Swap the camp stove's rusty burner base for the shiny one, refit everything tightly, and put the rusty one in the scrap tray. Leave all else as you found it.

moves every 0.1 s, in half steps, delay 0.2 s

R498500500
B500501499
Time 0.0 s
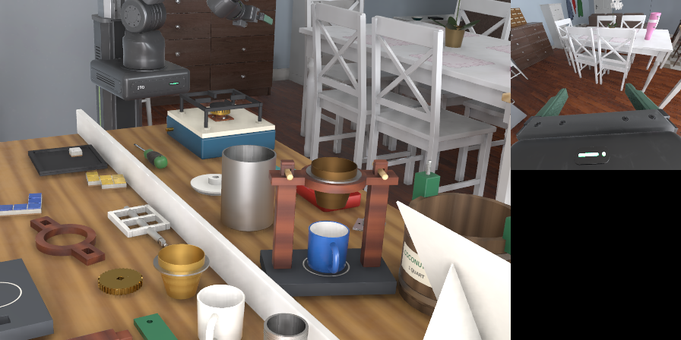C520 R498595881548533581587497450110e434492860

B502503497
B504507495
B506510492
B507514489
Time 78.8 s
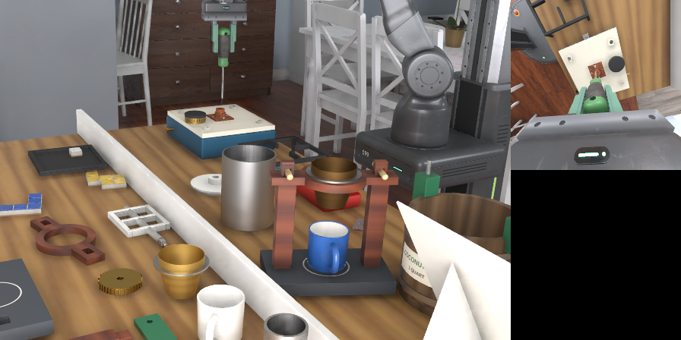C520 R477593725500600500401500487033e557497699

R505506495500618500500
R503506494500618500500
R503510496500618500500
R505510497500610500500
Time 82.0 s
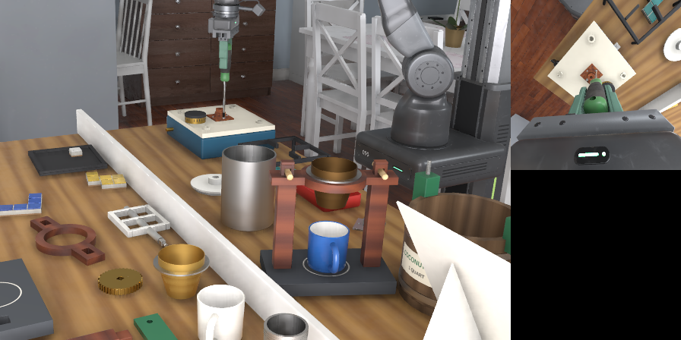C520 R479603724500600500493500400033e555498699

R502504498500380500500
R502504498500380500500
R500504498500382498500
R500504498500382498500
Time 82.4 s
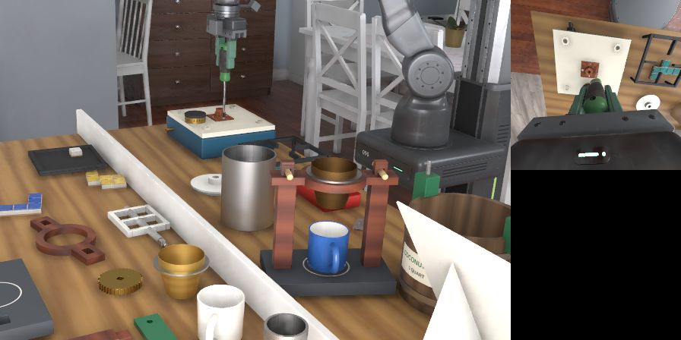C520 R478602724499600500573500432033e555498699

R502504498500380500500
R503504496500380500500
R503506496500380500500
R505506497500380500500
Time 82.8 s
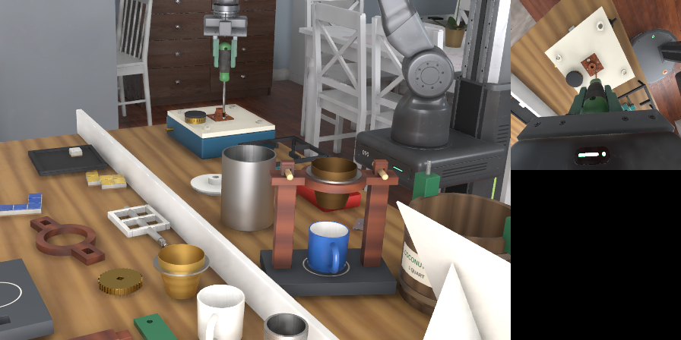C520 R478602723500600500599500513033e555498699

R504506501498382500500
R504504501498390500500
R504496499500430500500
R504488499500482500500
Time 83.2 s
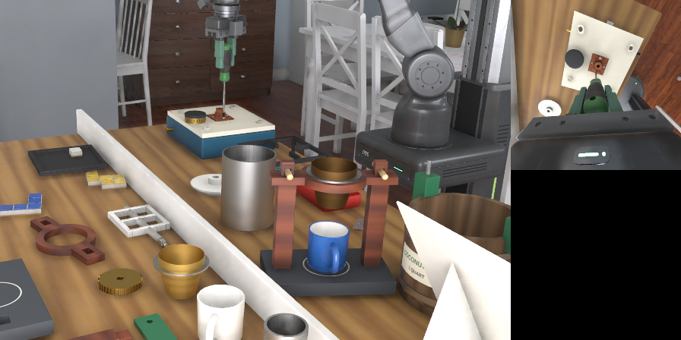C520 R478602723500600500553500585033e555498699

R502486498500542500500
R502492498500590500500
R502498498500612500500
R502498498500616500500
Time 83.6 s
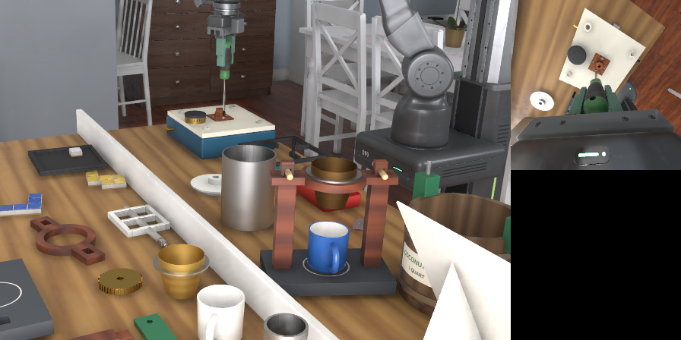C520 R478601723500600500556500583033e556497699

R502498500500616500500
R502498500500616500500
R502498500500616500500
R502498498500616500500
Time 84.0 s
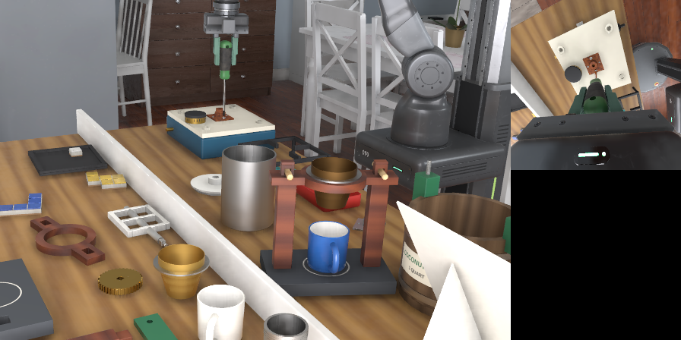C520 R478601723500600500599500511033e556497699

R504498499500616500500
R504498499500616500500
R502496500500618500500
R502498500500618500500
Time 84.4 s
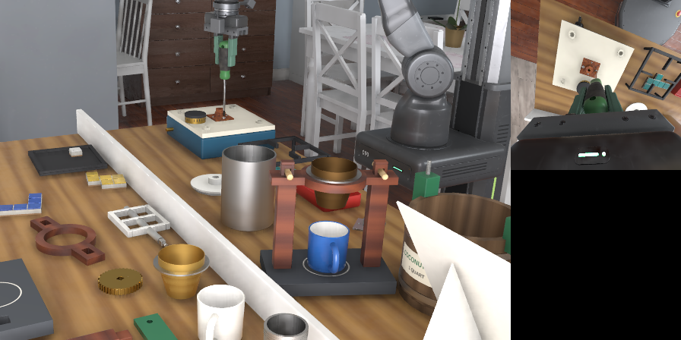C520 R478601723500600500580500440033e556497699

R502498498500616500500
R502498498500616500500
R502498498500616500500
R502498500500616500500
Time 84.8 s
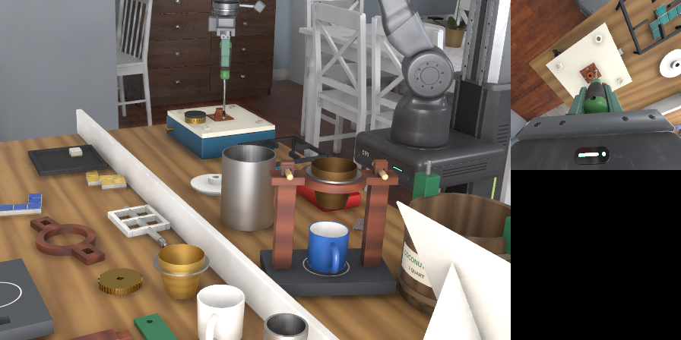C520 R478601723500600500494500400033e556498699

R502498500500616500500
R502498498500616500500
R506498499500618502500
R505496497502618502500
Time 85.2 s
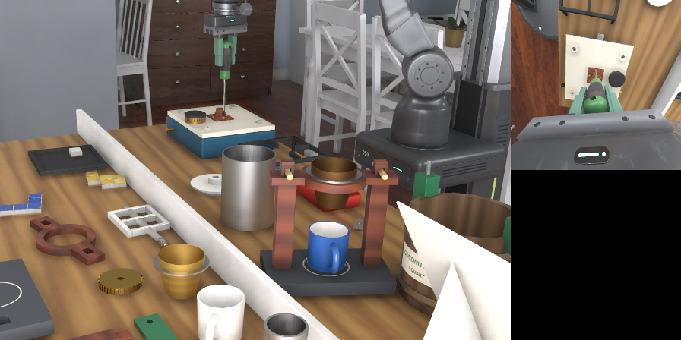C520 R478601724500600500427500432033e555498699

R502496498500616500500
R503500496500608500500
R502508498500568500500
R502512498500524500500
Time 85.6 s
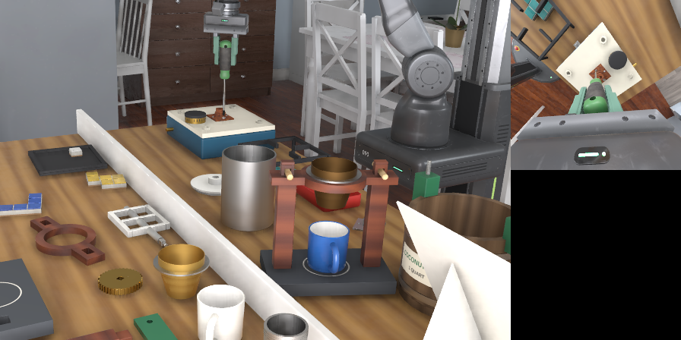C520 R478601723500600500403500523033e556497699

R502508500500504500500
hold
R502504498
hold
R502504498500492500500
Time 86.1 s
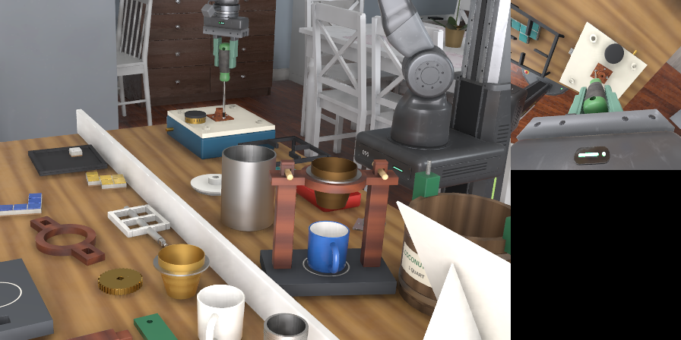C520 R479602723500600500409500542033e555498699

R502504498500452500500
R502504498500406500500
R502504498500386500500
R502504498500382500500
R502504498500382500500
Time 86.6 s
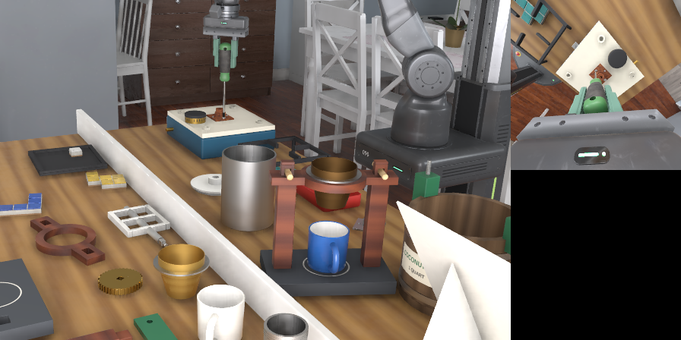C520 R479602723500600500400500509033e555498699

R502504500498382500500
R502504500498380500500
R502504498500380500500
R502504498500382500500
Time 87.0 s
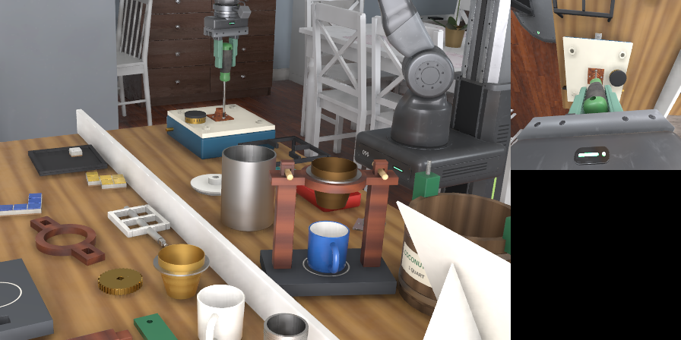C520 R479602723500600500429500430033e555498699

R502504498500382500500
R502504498500382500500
R502504498500380500500
R502504498500380500500
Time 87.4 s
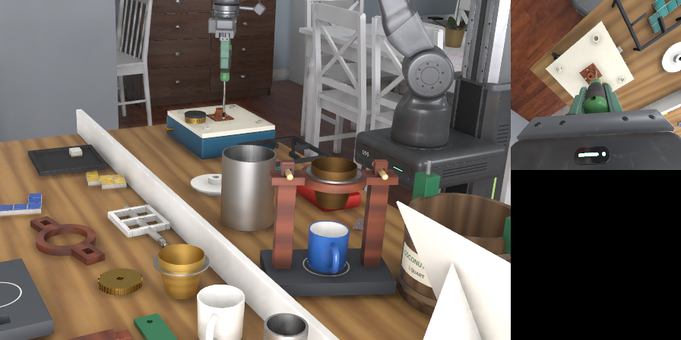C520 R478602724500600500508500400033e555498699

R502504498500382500500
R502504498500382500500
R502504498500382500500
R502504498500380500500
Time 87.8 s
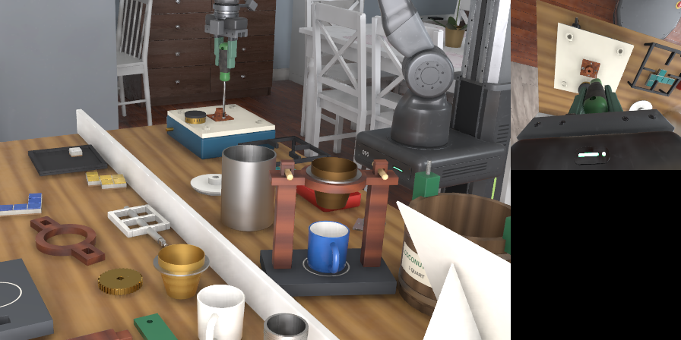C520 R478602724500600500575500434033e555498699

R502504498500380500500
R502504498500382500500
R502504498500382500500
R502504498500382500500
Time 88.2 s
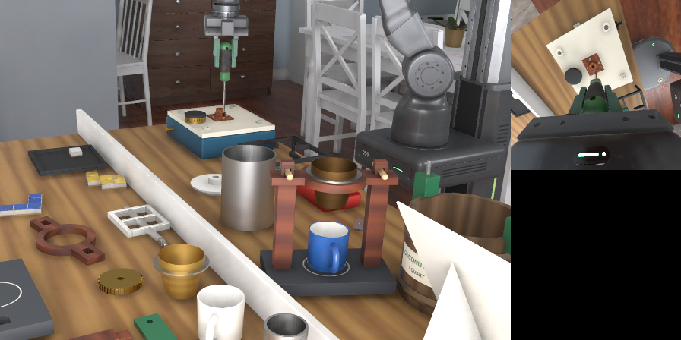C520 R478602723500600500597500525033e555498699

R502504498500388500500
R504496499500428500500
R504488499500482500500
R504488499500544500500
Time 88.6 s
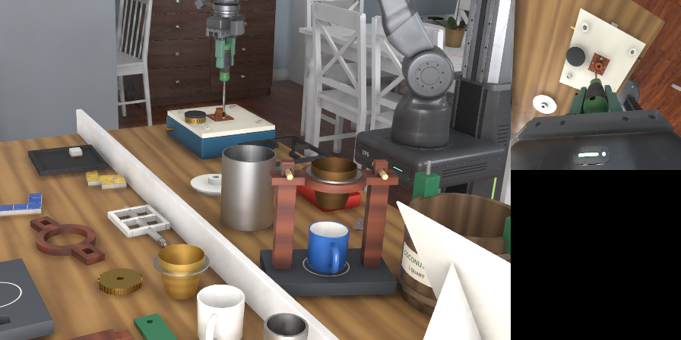C520 R478602723500600500553500585033e555498699

R502492498500590500500
R502498500500610500500
R502498500500616500500
R502498500500616500500
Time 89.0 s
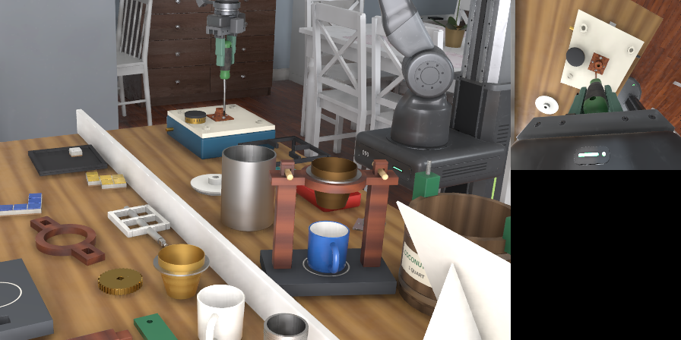C520 R479601723500600500564500576033e556497699

R502498498500616500500
R502498498500616500500
R504498499500616500500
R504498499500618500500
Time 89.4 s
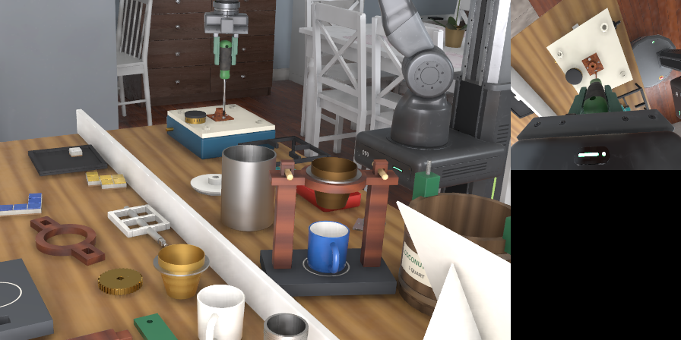C520 R478601724500600500600500500033e556497699

R504498499500618500500
R500498500500616498500
R502498498500616500500
R502498498500616500500
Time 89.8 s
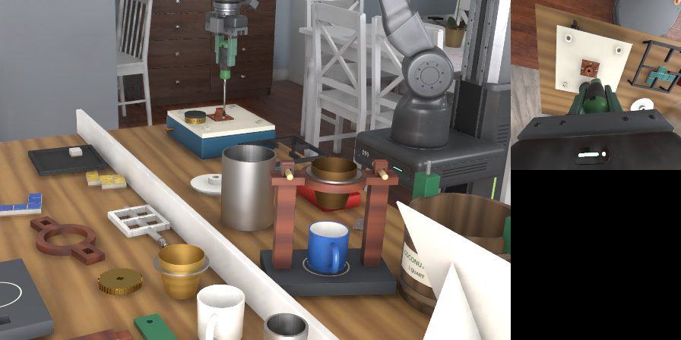C520 R479601724500600500564500423033e556497699

R502496498500616500500
R502498500500616500500
R502498500500616500500
R502498498500618500500
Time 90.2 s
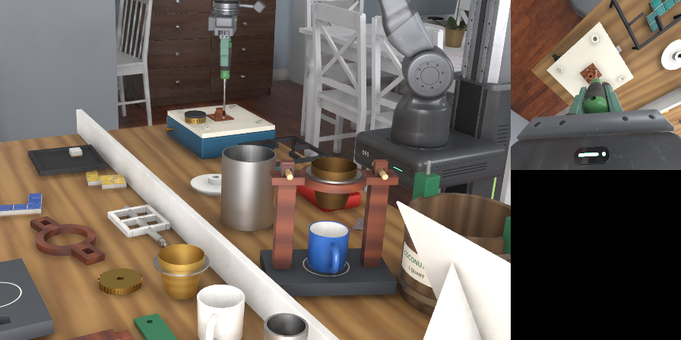C520 R478601723500600500483500401033e556497699

R502498498500618500500
R502498498500616500500
R502498500500616500500
R503498496502616500500
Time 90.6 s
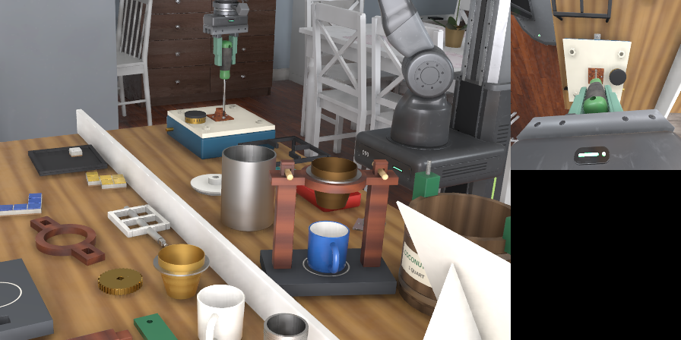C520 R478601724500600500413500450033e556498699

R503498496502608500500
R504504499500568502500
R506512501500526502500
R504510499
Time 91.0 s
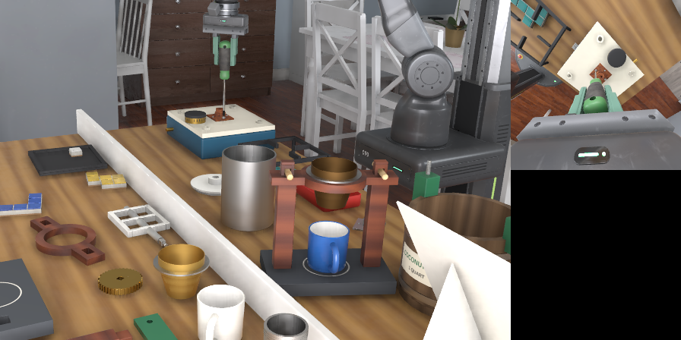C520 R478601723500600500405500532033e556498699

hold
R502504498
hold
R502504498500490500500
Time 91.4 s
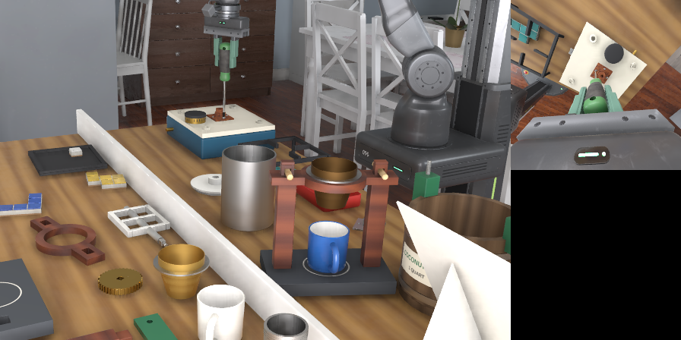C520 R479602723499600500410500543033e555498699

R502504498500450500500
R502504498500408500500
R502504500500386500500
R502504500500382500500
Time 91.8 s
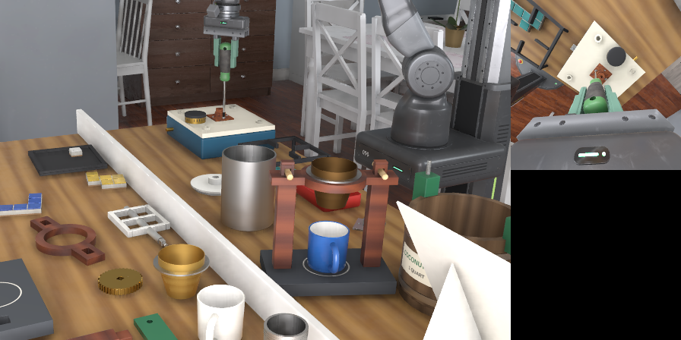C520 R479602723499600500402499519033e556498699

R502504500500382500500
R502504500500382500500
R502504500500382500500
R503504496502380500500
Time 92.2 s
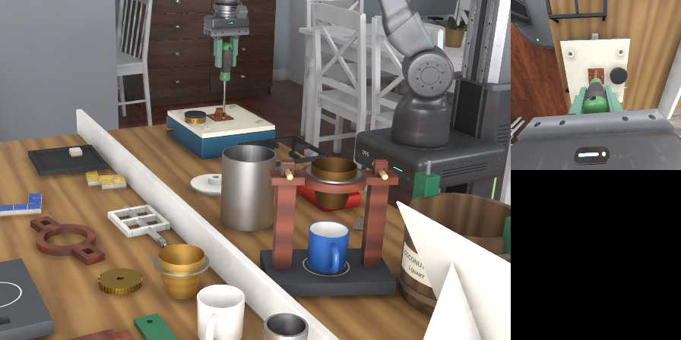C520 R479602724499600499422499438033e556498699

R503504496502380500500
R498504498500382498500
R500504498500382498500
R502504498500380500500
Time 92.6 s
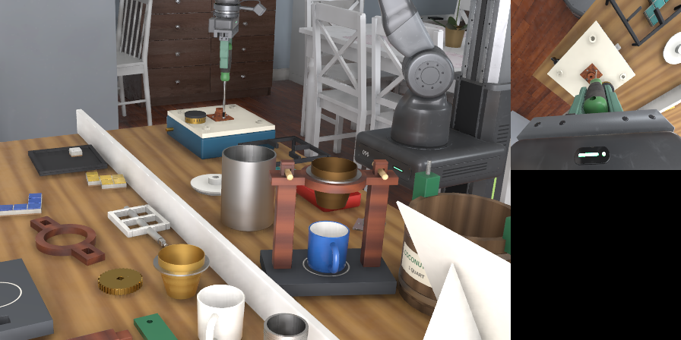C520 R479602724499600500497500400033e556498699

R504504499500380502500
R502504498500382500500
R502504498500382500500
R502504498500382500500
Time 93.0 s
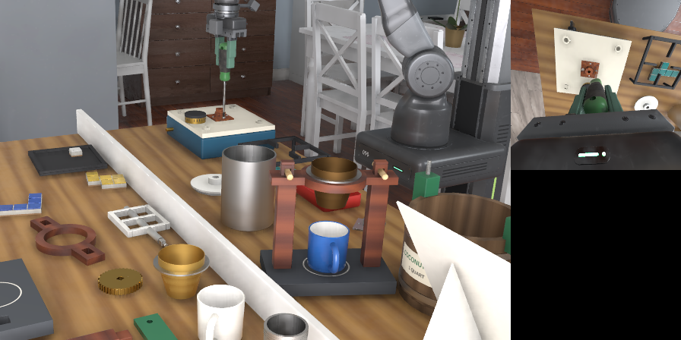C520 R478602724500600500575500434033e555498699

R502504498500382500500
R502504498500380500500
R502504498500380500500
R502506498500382500500
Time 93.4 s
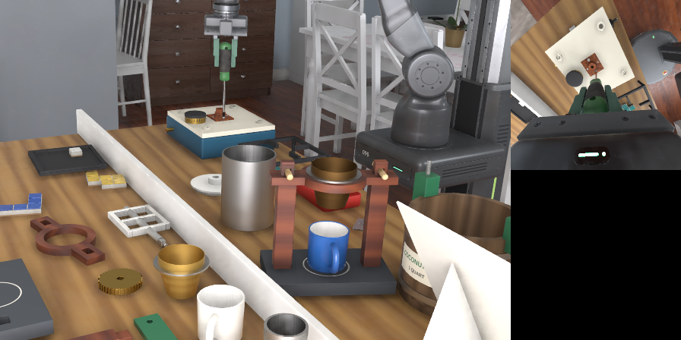C520 R478602723500600500599500514033e555498699

R502506498500382500500
R502504498500388500500
R502496498500428500500
R502488498500482500500
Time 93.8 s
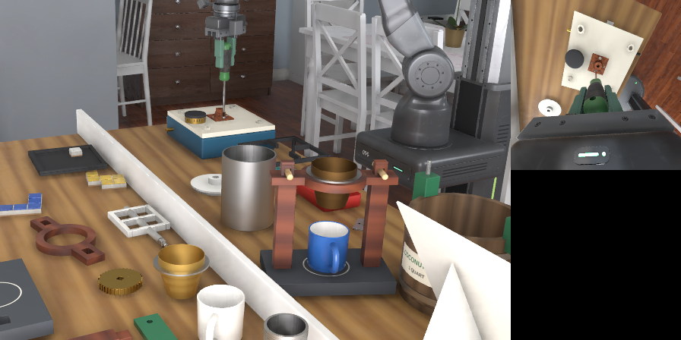C520 R478602723500600500553500585033e555498699

R502488498500544500500
R504492499500590500500
R502496500500612500500
R502498500500616500500
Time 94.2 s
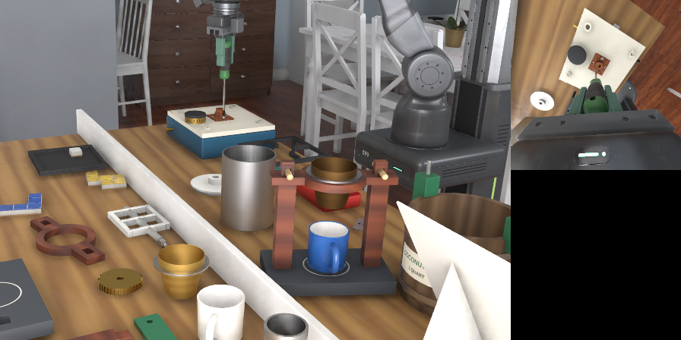C520 R478601723500600500556500583033e556498699

R502498500500616500500
R503498496502616500500
R503498496502616500500
R502498498500616500500
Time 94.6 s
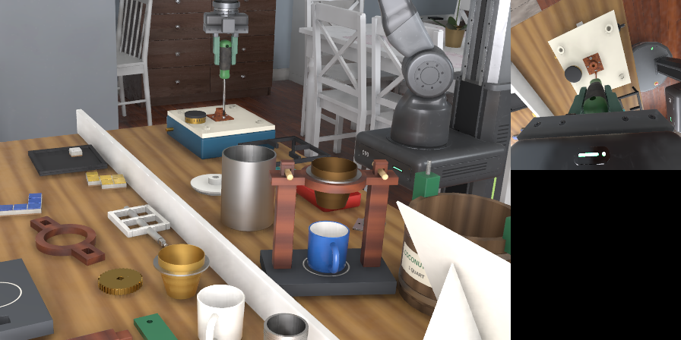C520 R478601724500600500599500511033e556497699

R504498501500616500500
R504498501500616500500
R502498500500616500500
R502498500500618500500
